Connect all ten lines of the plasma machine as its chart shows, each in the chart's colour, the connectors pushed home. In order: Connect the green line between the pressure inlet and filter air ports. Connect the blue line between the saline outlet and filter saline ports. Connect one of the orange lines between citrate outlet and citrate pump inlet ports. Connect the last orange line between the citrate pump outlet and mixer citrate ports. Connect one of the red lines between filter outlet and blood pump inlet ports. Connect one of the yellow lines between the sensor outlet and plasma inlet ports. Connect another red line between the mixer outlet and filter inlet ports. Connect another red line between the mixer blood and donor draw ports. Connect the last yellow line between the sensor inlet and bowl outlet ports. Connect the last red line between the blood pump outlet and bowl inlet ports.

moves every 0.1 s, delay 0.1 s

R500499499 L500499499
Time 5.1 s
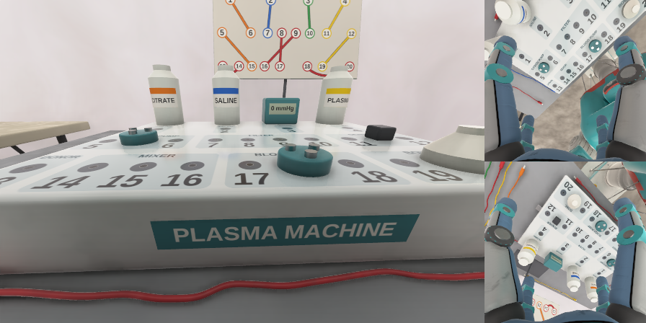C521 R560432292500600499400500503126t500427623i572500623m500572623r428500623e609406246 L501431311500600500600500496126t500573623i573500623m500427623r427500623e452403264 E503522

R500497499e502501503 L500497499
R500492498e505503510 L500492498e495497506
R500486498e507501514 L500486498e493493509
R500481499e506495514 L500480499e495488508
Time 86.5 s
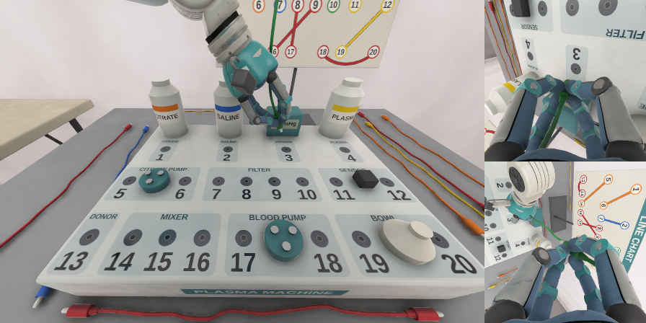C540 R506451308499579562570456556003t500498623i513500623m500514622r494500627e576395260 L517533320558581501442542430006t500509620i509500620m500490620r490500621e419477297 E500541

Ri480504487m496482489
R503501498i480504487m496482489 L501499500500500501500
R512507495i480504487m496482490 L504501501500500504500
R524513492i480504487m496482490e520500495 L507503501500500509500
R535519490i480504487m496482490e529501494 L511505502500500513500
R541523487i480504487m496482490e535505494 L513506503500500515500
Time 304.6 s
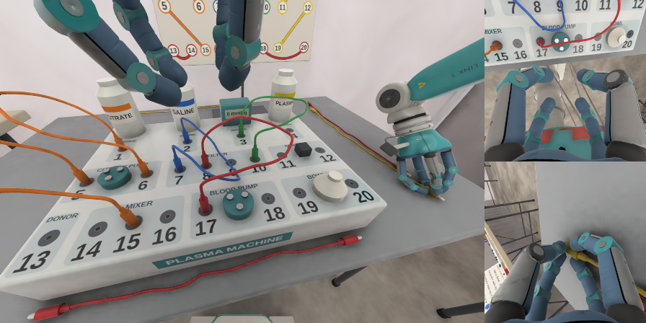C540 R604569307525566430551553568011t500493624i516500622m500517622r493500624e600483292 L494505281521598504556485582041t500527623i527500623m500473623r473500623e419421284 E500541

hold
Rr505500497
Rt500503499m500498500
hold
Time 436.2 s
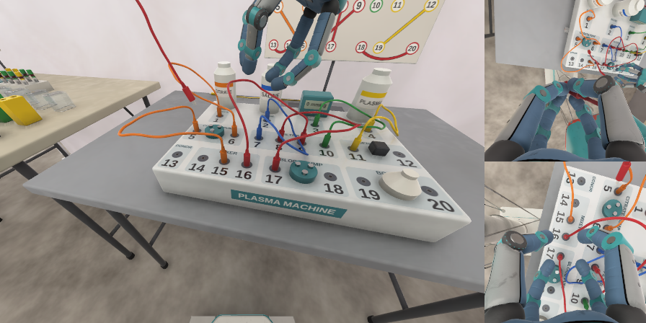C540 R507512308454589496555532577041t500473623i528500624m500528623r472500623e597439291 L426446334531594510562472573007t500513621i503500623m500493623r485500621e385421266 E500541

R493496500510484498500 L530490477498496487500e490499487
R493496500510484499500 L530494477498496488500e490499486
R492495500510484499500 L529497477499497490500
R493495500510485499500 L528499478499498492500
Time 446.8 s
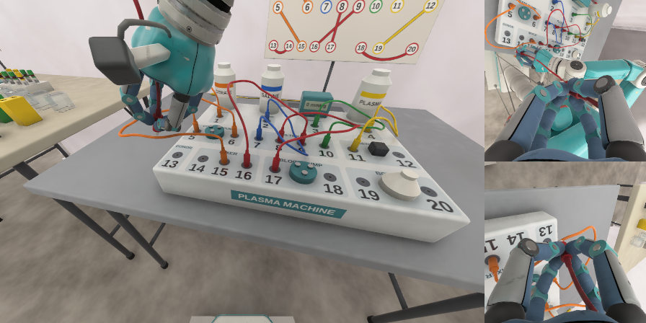C540 R470527302444582510456460581006t500490620i509500620m500509620r490500621e568454299 L457443313560579511542457580007t500513621i503500623m500493623r485500621e378421256 E500541

R502486504499500496500 L498527504
R506487509498501491500 L497535505
R511491513497501487500 L497539505
R515495515497500484500 L498538504
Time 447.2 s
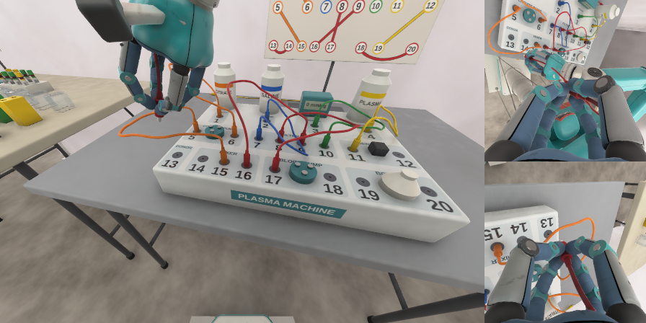C540 R472521305451587509454466582006t500490620i509500620m500509620r490500621e567449298 L456456315560579511542457580007t500513621i502500623m500493623r485500621e375425257 E500541

R516498516496500484500 L499530504e497507502
R515500515496500485500 L499521503
R511508510497500489500 L500510500
R506517505499500493500 L500502499
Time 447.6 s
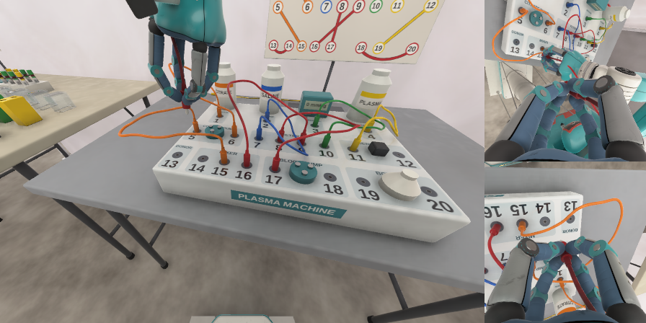C540 R479522312472596504447482583005t500490620i509500620m500509620r490500621e563448298 L455468317560579511542457580007t500513621i502500623m500493623r485500621e374429258 E500541

R503525502
R501528500
R500529499
R500528500500500500500
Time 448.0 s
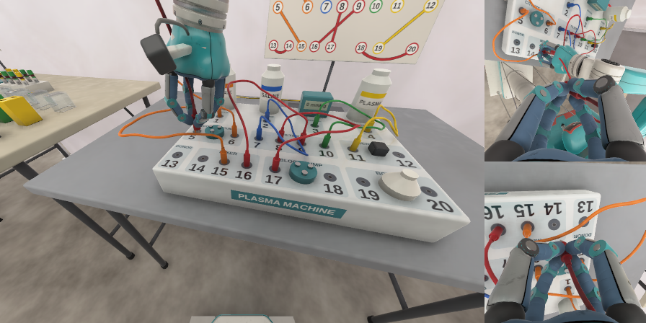C540 R480534313476597503446484583005t500490620i509500620m500509620r490500621e560453298 L455469317560579511542457580007t500513621i502500623m500493623r485500621e374429258 E500541

R500522500t500530471i460500453m500461454
R500516499e496509501
R500508499e497502500
hold
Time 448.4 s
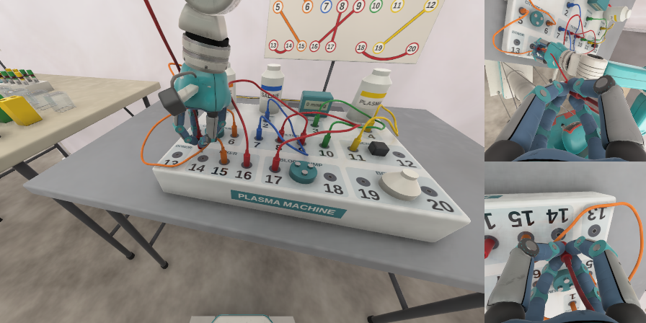C540 R480543313476597503446485583005t500490620i509500620m500509620r490500621e558460299 L455469317560579511542457580007t500513621i502500623m500493623r485500621e374429258 E500541

hold
hold
R500502498501500498500
R499506497503500497500
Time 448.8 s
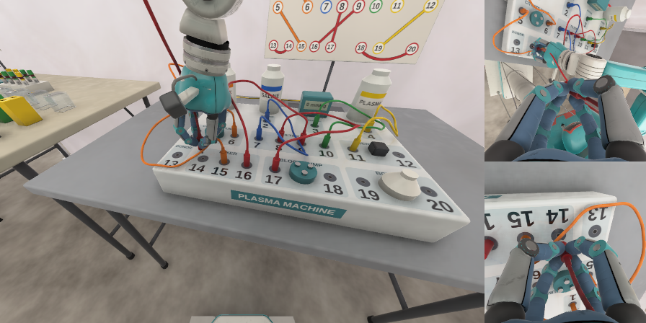C540 R480543313477597503447485583005t500490620i509500620m500509620r490500621e558460299 L455469317560579511542457580007t500513621i502500623m500493623r485500621e374429258 E500541

R499507498
R499507498501500499500
R500507499
R500506499
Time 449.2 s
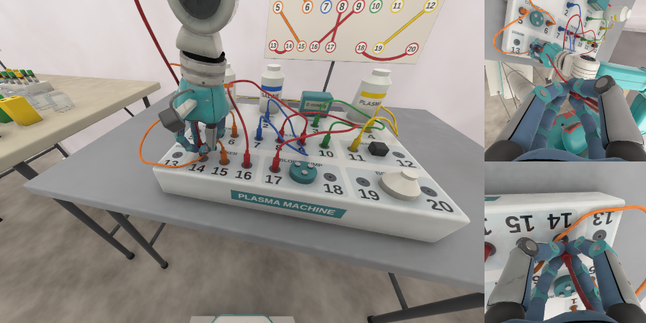C540 R480547312480598506446484583005t500490620i509500620m500509620r490500621e555460298 L455469317560579511542457580007t500513621i502500623m500493623r485500621e374429258 E500541

R500504499
hold
hold
R500506499
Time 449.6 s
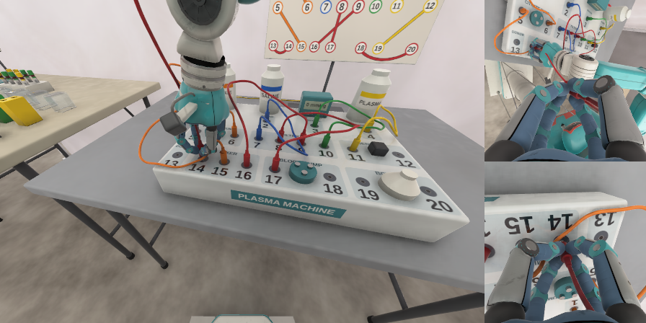C540 R480547313479598506446484583005t500490620i509500620m500509620r490500620e555461298 L455469317560579511542457580007t500513621i502500623m500493623r485500621e374429258 E500541

R500510499
R500512499
R500514498
hold
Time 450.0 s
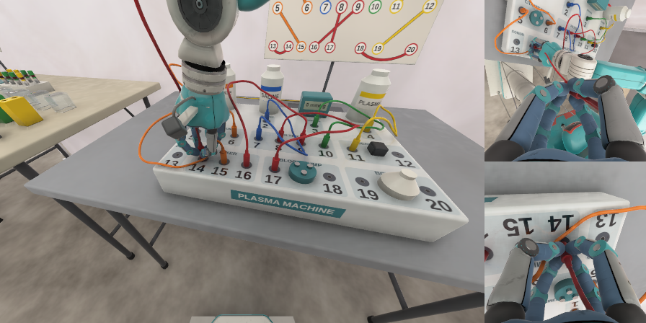C540 R480549313479598506446483583005t500491620i509500620m500509620r490500620e555462299 L455469317560579511542457580007t500513621i502500623m500493623r485500621e374429258 E500541

R500508499
R500504499
R500501499
R500500499
hold
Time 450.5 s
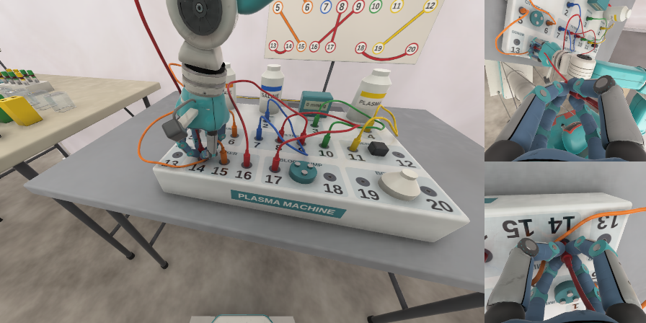C540 R480549312480598506446484583005t500490620i509500620m500509620r490500620e555462298 L455469317560579511542457580007t500513621i502500623m500493623r485500621e374429258 E500541

hold
Rt500527476i462500459m500463460r538500458
Rt500514490i477500482m500477482r524500481
Rt500496501i501500500m500502500r499500499
Rt500488503i512500503m500512503r488500503
R500501498t500487503i513500503m500514503r487500503
Rt500488503i513500503m500513503r488500503
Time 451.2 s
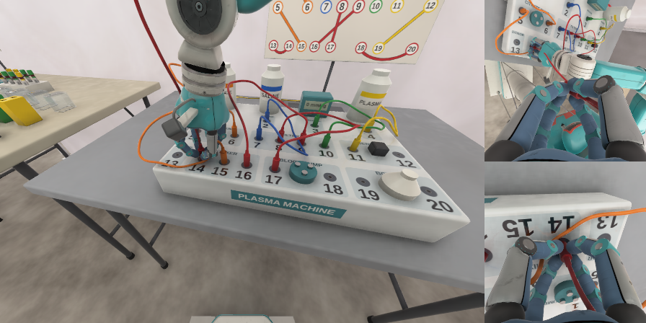C540 R480549312480598506446484583013t500486621i513500621m500513621r487500621e555462298 L455469317560579511542457580007t500513621i502500623m500493623r485500621e374429258 E500541

Rt500492502i505500501m500505501r495500501
Rt500494502i501500500r499500500
R501497499m500498500r501500500
R503493499i499500500
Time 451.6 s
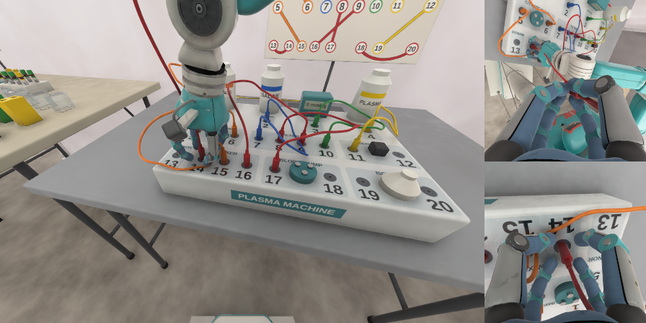C540 R480550312480598506446484583033t500476623i523500623m500523623r477500623e554463298 L455469317560579511542457580007t500513621i502500623m500493623r485500621e374429258 E500541

R506486498t500499501m500499500
R511476496
R518467495t500502500 L500500499
R523461494 L501503499
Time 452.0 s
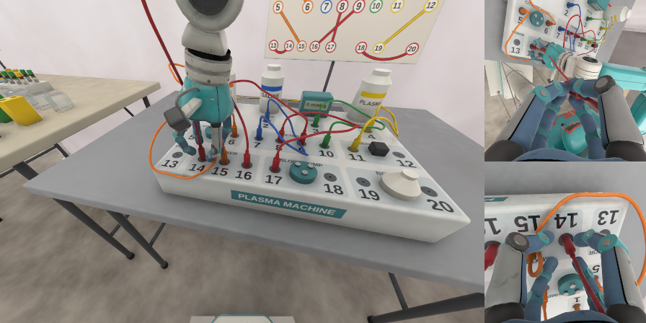C540 R483544311479598506446484583034t500474624i522500623m500522623r478500623e558458298 L455469317560579511542457580007t500513621i502500623m500493623r485500621e374429258 E500541

R525457495t500503499 L503514499
R524454494t500503499 L506528499
R523456494t500497499i505500500m500505500r495500500e527471492 L508540499501500500500
R521459494e524472490 L509547499
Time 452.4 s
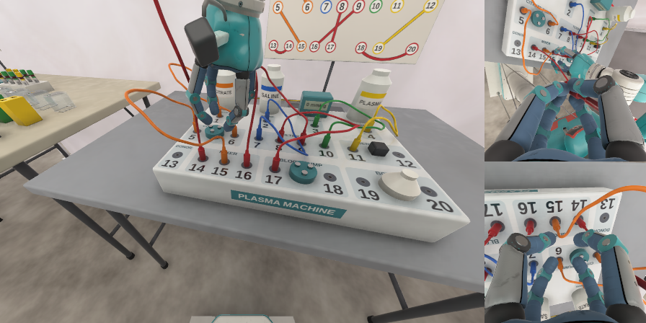C540 R493526309479598506446483583031t500477624i522500623m500522623r478500623e571445297 L457476317560579511542457580007t500513621i502500623m500493623r485500621e374431260 E500541

R521469494i504500500 L508550498501500501500
R524483493t500499500 L508550498
R523495494 L508550499e507513517
R517500496 L506550499e508514517
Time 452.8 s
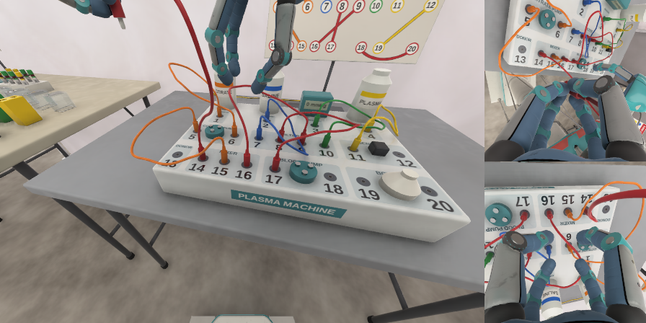C540 R503513307480598506446484582039t500473623i526500623m500526623r474500623e582436294 L460497317559580512542456579007t500513621i502500623m500493623r485500621e375437266 E500541

R509501498 L504551499501500500500
R503500499 L503552499501500501500
L503549499501500501500
R500499499 L503544499
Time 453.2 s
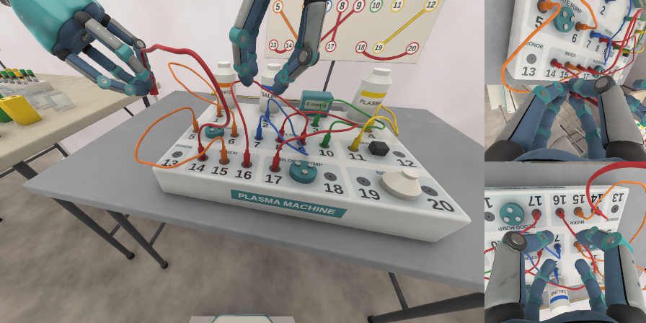C540 R508513306480598506446484583040t500473623i527500623m500527623r473500623e587435292 L463521317559580512543456579007t500513621i502500623m500493623r485500621e379444274 E500541

L502538499
L501530499
R500499499 L500521500
L500513499
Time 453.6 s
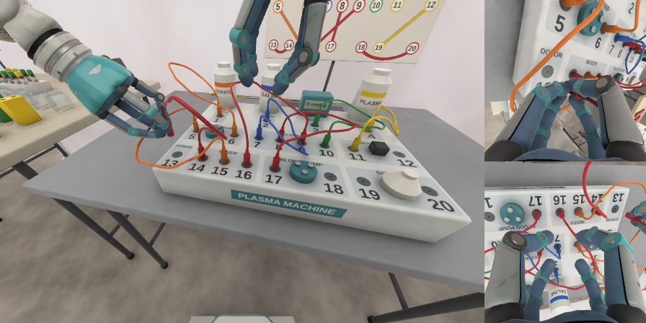C540 R508513306480598506446484583040t500473623i527500623m500527623r473500623e587435292 L464538317559580513543456579007t500513621i502500623m500493623r485500621e382453279 E500541

L500507499
hold
hold
hold
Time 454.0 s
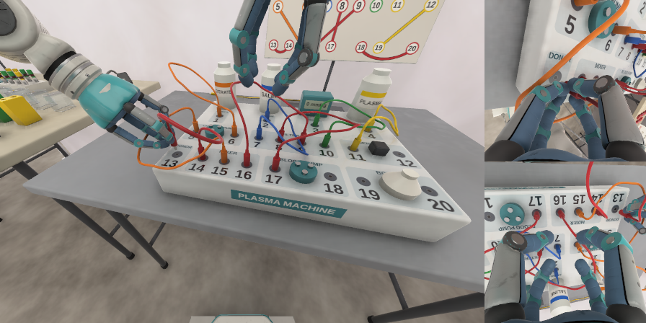C540 R508514306480598506446484583040t500473623i527500623m500527623r473500623e587435292 L464543317559580513543456579007t500513621i502500623m500493623r485500621e383456281 E500541

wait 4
L500502499503500501500
L499506499504500501500
L500507499503500501500e509494506
L499508499e507497505
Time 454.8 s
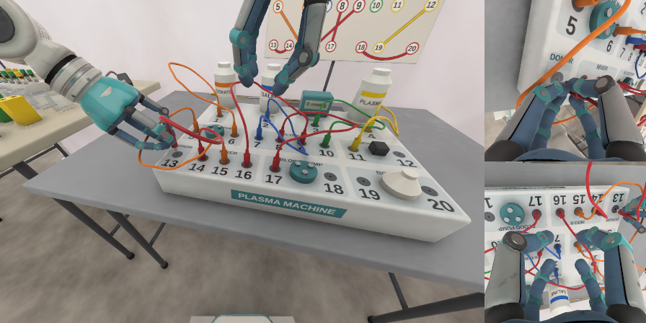C540 R508514306480598506446484583040t500473623i527500623m500527623r473500623e586435292 L463544317558580515543454577007t500513621i502500623m500493623r485500621e385454282 E500541

L500507499e505501504
L500506499e503504503
Lt500489494i479500485m500522485r518500490e502502502
Lt500488493i476500482m500525482r521500488
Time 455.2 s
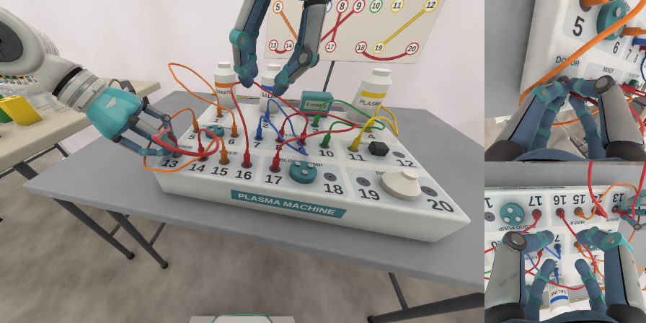C540 R508514306480598506446484583040t500473623i527500623m500527623r473500623e587436293 L463547317558580517543453577007t500513621i502500622m500493623r485500621e387454283 E500541

L500501499t500486492i474500480m500527480r523500486
Lt500486491i472500478m500528478r525500484
Lt500487492i472500479
hold
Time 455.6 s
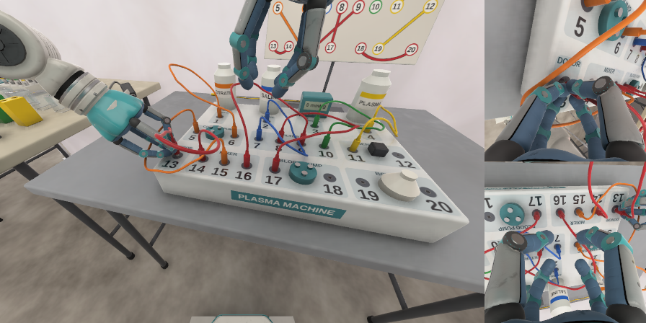C540 R508514306480598506446484583040t500473623i527500623m500527623r473500623e586436293 L463548317558580517543453577004t500510620i501500622m500493623r484500622e387455283 E500541

Lt500484489i468500472m500533472r531500478
Lt500474477i458500448m500542450r541500459
L501501498t500471473i457500439m500544443r544500452
L501503498t500472473i456500438m500543442r544500450
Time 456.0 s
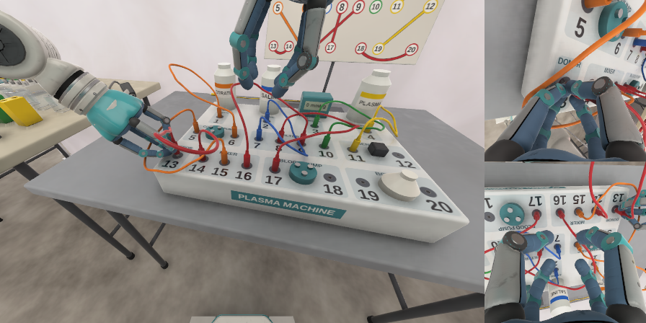C540 R508514306480598506446484583040t500473623i527500623m500527623r473500623e586436293 L463548318558580517543453577002t500509620i499500623m500493623r483500622e387455283 E500541

L502504500t500476478i458500445m500543446r535500463
L501506500t500479482i460500452m500541453r532500469
L501508500t500505505i504500502m500505502r496500505
L501508501
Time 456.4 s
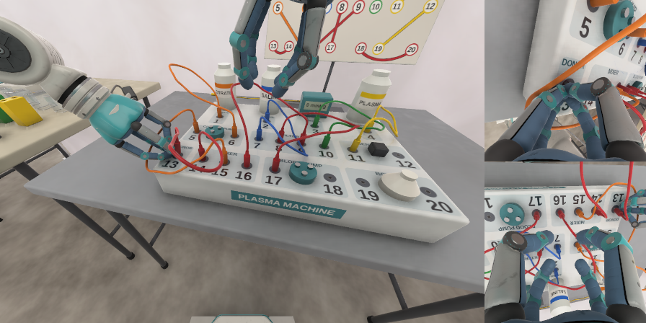C540 R508514306480598506446484583040t500473623i527500623m500527623r473500623e587436293 L463550318558580517543453577000t500506618i497500622m500494622r491500618e387456284 E500541

L501510501t500503504m500506502r497500504
R500500501499500500500 L502510500t500498502m500509500r500500503
L502509500t500496500r504500500
Lt500494500r505500500
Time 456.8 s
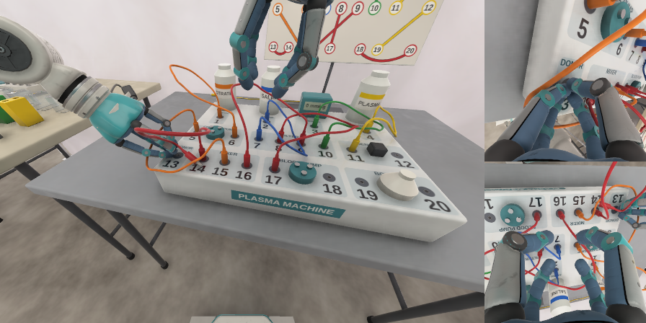C540 R508514306480598506446484583040t500473623i527500623m500527623r473500623e587436293 L463549319558580517543452576005t500511623i500500624m500493627r488500623e387457284 E500541

L502511499t500493499r506500500
Lt500493499r506500500
L500499501500500500500t500492499r507500500
Lt500491498m500506498r509500501
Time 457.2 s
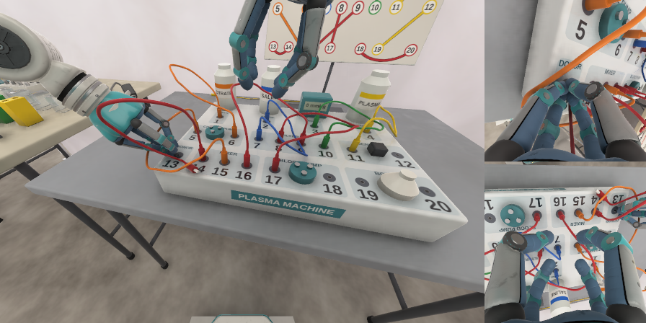C540 R508514306480598505446484583040t500473623i527500623m500527623r473500623e586436293 L463549319558580517543452576002t500509625i503500625m500494628r491500625e387456284 E500541

R500499500 L500501500t500490497r510500499
Lt500476484i470500482m500536477r531500478
Lt500463468i452500456m500553448r549500449
Lt500458454i447500430m500556422r551500425
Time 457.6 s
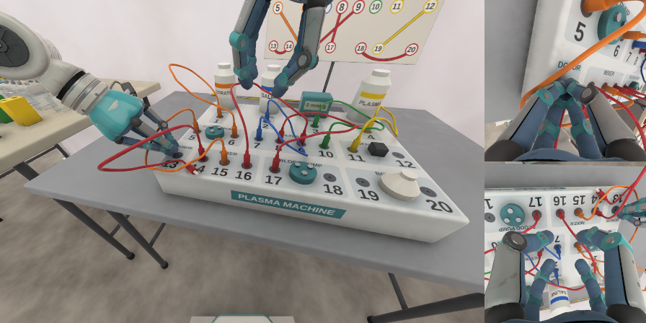C540 R508514306480598505446484583040t500473623i527500623m500527623r473500623e586436293 L463548319558580518543452576001t500507626i503500626m500493628r494500628e386456283 E500541

Li448500428r551500427
Li450500428
Lt500459456
Lt500459457m500555423
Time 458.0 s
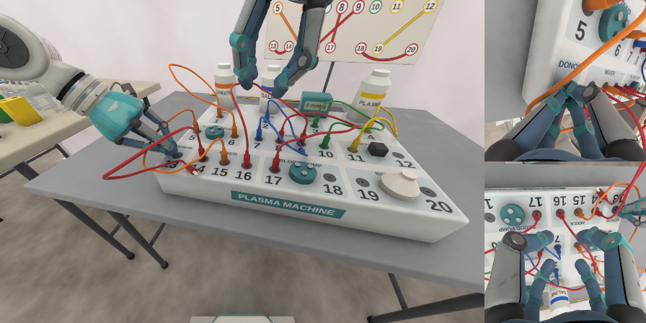C540 R508514306480598505446484583040t500473623i527500623m500527623r473500623e586436293 L463549318558580517543452576000t500506625i500500625m500494628r494500627e386456283 E500541

hold
hold
hold
hold
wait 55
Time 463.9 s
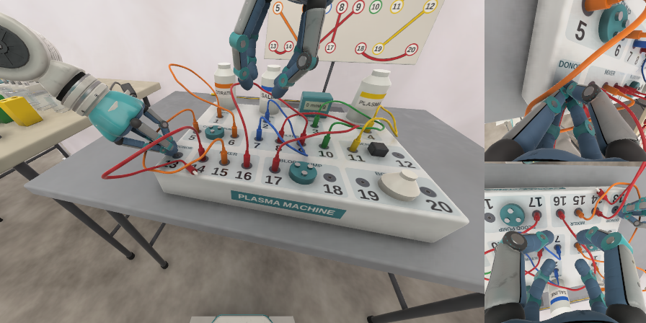C540 R508514306480598505446484583040t500473623i527500623m500527623r473500623e586436293 L463549318558580517543452576000t500506625i500500625m500494628r494500627e386456283 E500541

hold
hold
hold
hold
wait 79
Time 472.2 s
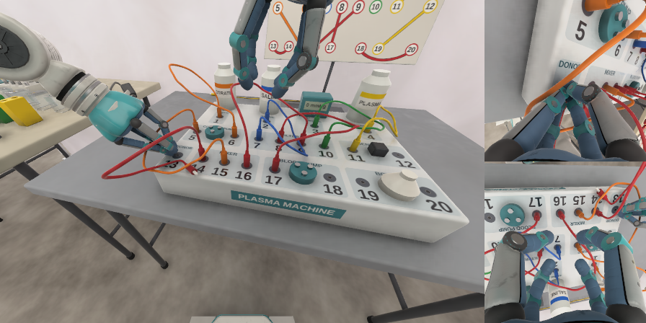C540 R508514306480598505446484583040t500473623i527500623m500527623r473500623e586436293 L463549318558580517543452576000t500506625i500500625m500494628r494500627e386456283 E500541

hold
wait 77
L498496500
L496491500t500460458i451500430m500555427r551500428
L492481499t500468471i458500452m500549447r545500449
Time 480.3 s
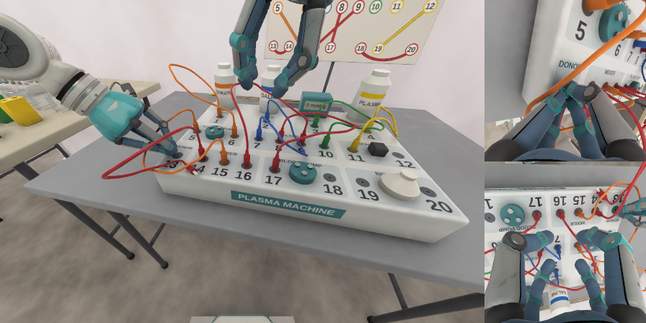C540 R508514306480598505446484583040t500473623i527500623m500527623r473500623e586436293 L463548318558580517543452576000t500506625i500500625m500494628r494500627e386456283 E500541

L487472498t500483488i476500480m500531476r527500478
L483465498t500506498i502500495m500505492r500500494
L480461499t500516498i525500499m500483495r483500496
L480460499t500518499i525500499m500481496r481500497
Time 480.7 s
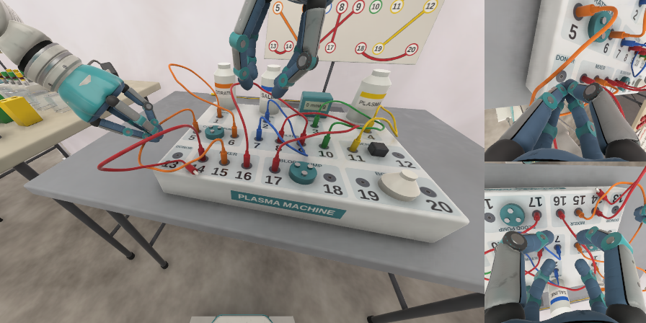C540 R508514306480598505446484583040t500473623i527500623m500527623r473500623e586436293 L457537318558580518543452576003t500508624i501500625m500493627r493500626e378452276 E500541

L481461498t500514500
L485470499i512500500m500489500
L491481499r495500500
L496490500
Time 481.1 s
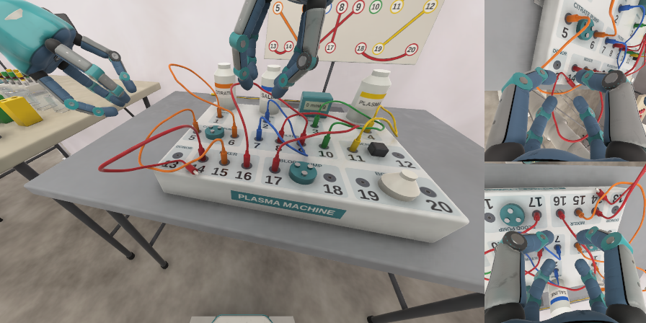C540 R508514306480598505446484583040t500473623i527500623m500527623r473500623e586436293 L449522318558580518543452576037t500526623i524500624m500476623r476500623e370447265 E500541

hold
L500499499
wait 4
L500500499
hold
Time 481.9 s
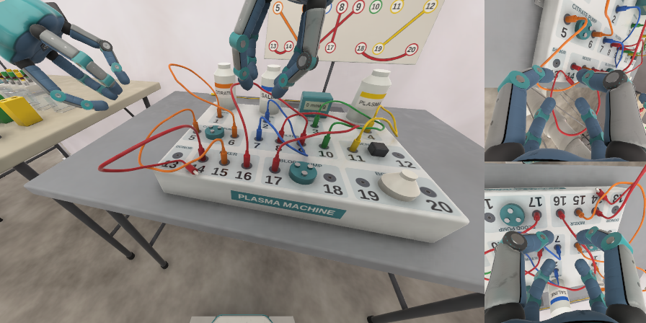C540 R508514306480598505446484583040t500473623i527500623m500527623r473500623e586436293 L448520318558580517543452576040t500526623i527500624m500473623r473500623e370446263 E500541

hold
hold
R492497498498500501500 L491492499498500502500t500501500i501500500m500499500r499500500
R482496497495500502500 L480485499497500505500
